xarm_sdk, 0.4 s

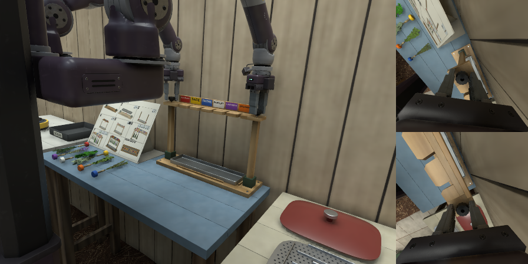R 534 -267 1132, 0 0 -100, 96 -30 0, 35. L 537 144 1131, -1 0 -100, 80 -60 0, 35. Base. Camera -296 -601 1277, 79 56 -26, 59 -81 5
right.set_servo_cartesian([533.8, -266.7, 1131.6, 179.9, 0.0, 72.8])
right.set_gripper_position(313)
left.set_servo_cartesian([537.1, 144.2, 1130.6, -179.7, 0.2, 52.8])
left.set_gripper_position(314)
base.move(0.0, 0.0, 0.0)

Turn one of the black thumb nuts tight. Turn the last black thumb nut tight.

right.set_servo_cartesian([534.1, -267.2, 1130.9, 180.2, 0.4, 79.4])
right.set_gripper_position(314)
left.set_servo_cartesian([537.6, 144.5, 1130.8, -179.9, 0.2, 59.5])
base.move(0.2, -0.2, 0.0)
